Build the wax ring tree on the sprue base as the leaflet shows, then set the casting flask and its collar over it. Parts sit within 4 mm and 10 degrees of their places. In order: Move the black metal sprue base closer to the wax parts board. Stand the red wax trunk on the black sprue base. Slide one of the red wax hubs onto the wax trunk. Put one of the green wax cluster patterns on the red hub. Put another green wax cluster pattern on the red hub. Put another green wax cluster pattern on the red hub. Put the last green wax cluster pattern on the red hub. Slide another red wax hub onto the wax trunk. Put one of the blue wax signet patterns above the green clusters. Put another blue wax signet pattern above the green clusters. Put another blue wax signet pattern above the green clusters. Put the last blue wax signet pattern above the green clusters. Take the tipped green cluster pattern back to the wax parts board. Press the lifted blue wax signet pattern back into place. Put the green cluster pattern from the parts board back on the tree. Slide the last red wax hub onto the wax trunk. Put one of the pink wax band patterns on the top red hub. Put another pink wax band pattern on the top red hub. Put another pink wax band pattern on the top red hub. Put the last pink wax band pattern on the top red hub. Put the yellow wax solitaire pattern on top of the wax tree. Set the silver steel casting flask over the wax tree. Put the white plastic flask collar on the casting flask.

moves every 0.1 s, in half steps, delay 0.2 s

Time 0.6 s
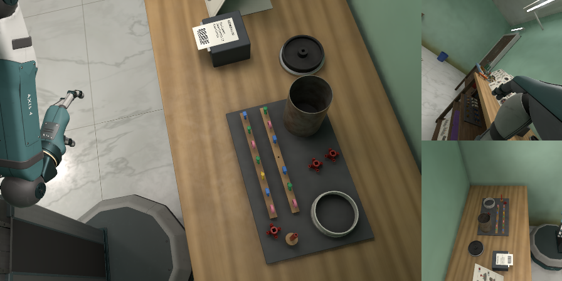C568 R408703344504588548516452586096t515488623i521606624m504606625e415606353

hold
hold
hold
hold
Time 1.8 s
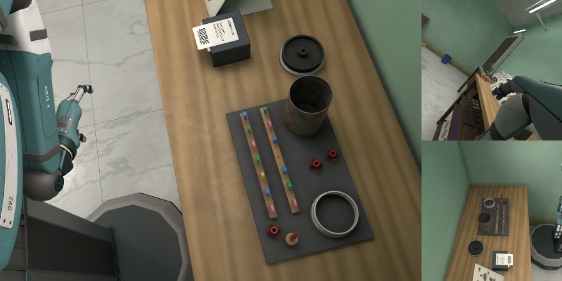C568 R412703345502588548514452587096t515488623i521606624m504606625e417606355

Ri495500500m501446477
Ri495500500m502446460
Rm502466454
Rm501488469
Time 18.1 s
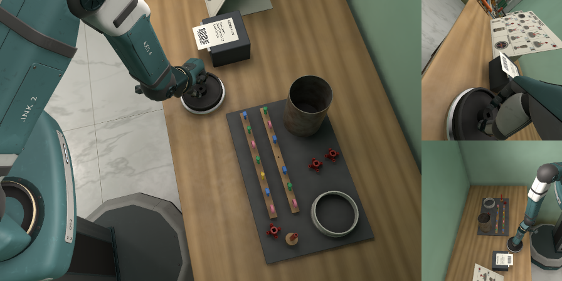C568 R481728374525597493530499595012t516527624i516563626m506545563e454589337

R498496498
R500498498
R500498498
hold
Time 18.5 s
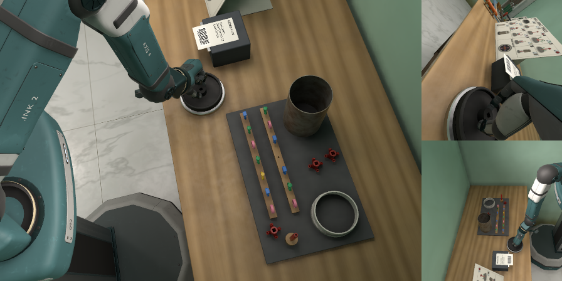C568 R481728374527596494528499596012t516527624i516563626m506545563e454590338

hold
R500502498t500511497i502488496
Rt501500500i500499500
Rt500498500i500502500
Rt500496500i500504500
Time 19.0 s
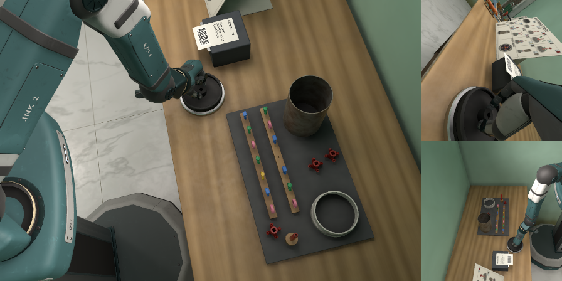C568 R481729374527596494528499596013t516526624i516563626m506545563e454590338

Rt500495500i500507499m500500502
Rt499496500m500497504
Rt499500500i499503500m500498507
Rt499502500m500498508
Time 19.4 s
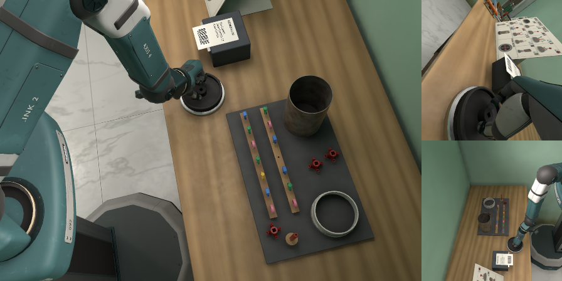C568 R481729374527596494528499596019t516522624i516568626m506545564e454590338

R500498498t499503500m500500506
R500494500t499503500m500501504
R500486500m500501502
R500478500m500501502
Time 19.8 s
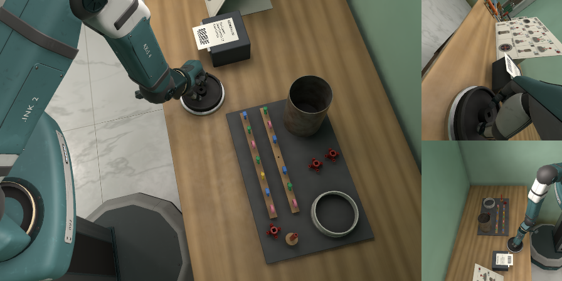C568 R481728374527596494528499596018t515524624i515570626m506543572e454590338

R503472492500502500500
R510468479500504500500
R521464457500512502500
R535464432502520502500
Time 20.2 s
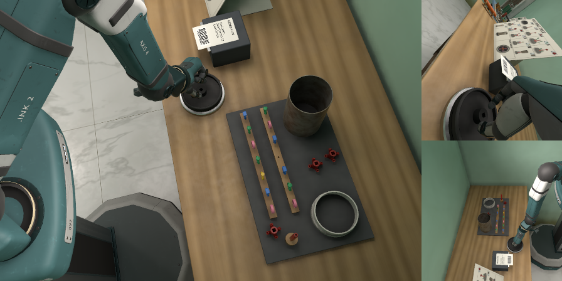C568 R481724373527596493529498596017t515525624i515570626m506543574e454585335

R542466415502524502500
R547470409502528502500
R549476407500528504500
R549478405500530504500
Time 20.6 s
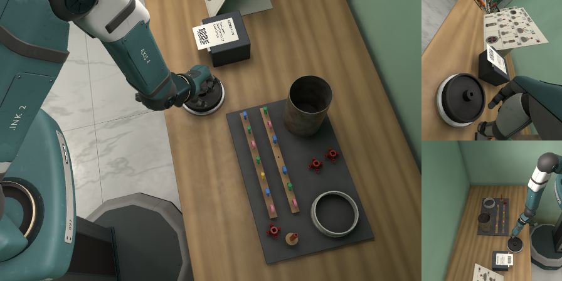C568 R489715356523597491545498589017t515525624i515570626m506543574e458577325

R551480403502530502500
R551482401502530502500
R553484402500532502500
R553486404500532502500
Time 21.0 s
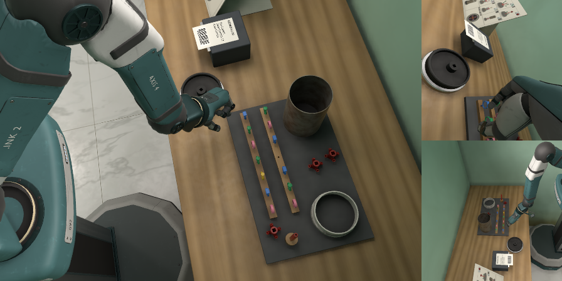C568 R500711336519597487564498577017t515525624i515570626m506543574e464572312

R553486404502532502500
R553486402502532502500
R553484402500530502500
R555482404500530502500
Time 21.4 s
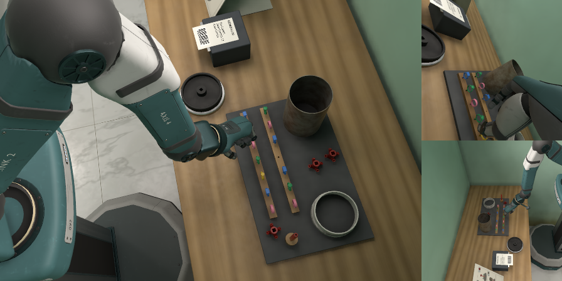C568 R509709319514598485579499562017t515525624i515570626m506543574e469569299

R555482404502530500500
R555482404502528500500
R555482404500526500500
R553484406500526502500
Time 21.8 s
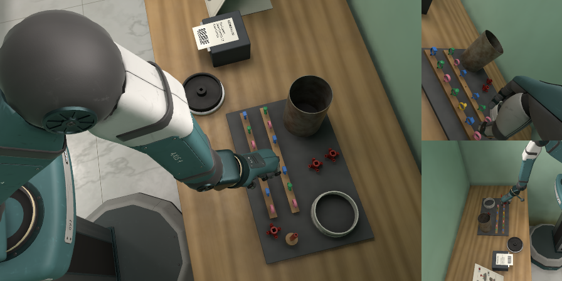C568 R522704297508598484592499540017t515525624i515570626m506543574e470567286

R548488413502524500500
R541494427500518500500
R530504446500512500500
R516512467500508500500
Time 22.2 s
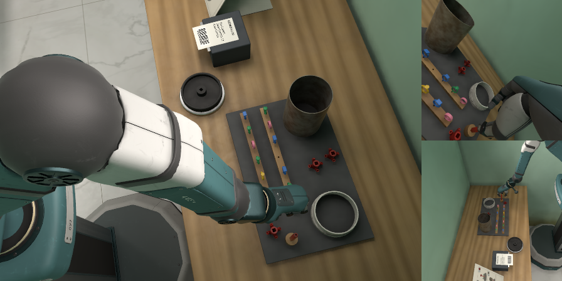C568 R532702280505599484597499524017t515525624i515570626m506543574e472567276

R507512482
R503506492
hold
hold
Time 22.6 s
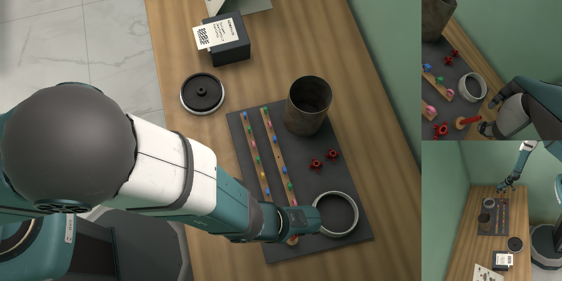C568 R535704275504599484598500521017t515525624i515570626m506543574e473569274

R500500500
R502508500t501502500i501495499
R504522500t501509498i501489497m500500499
R502534498t501503499i501495499m500500501
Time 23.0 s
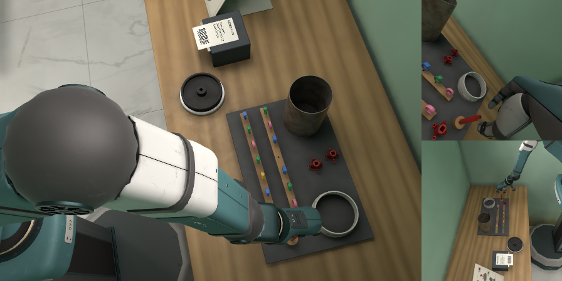C568 R535705275504599484598499521016t515525624i515570626m506543574e474570274

R500540498t501509498i501491498m500500498
R500538500t500500501i500502501m500500501
R500530500t500507498i500494498m500500498
R500520500t499498501i499501501m500500501
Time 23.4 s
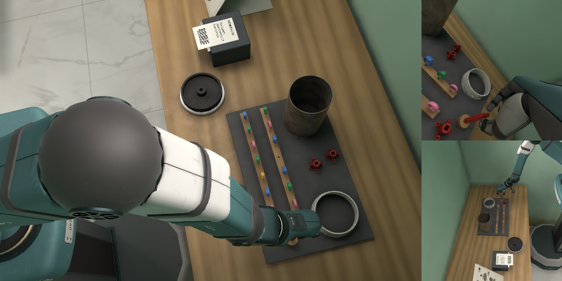C568 R535713275504599484598500521004t516532623i516560624m506543573e479576274

Rt500507498i501492498m500500498
Rt500499501i500503501m500500501
Rt499496501i499505501m500500501
Rt499493502
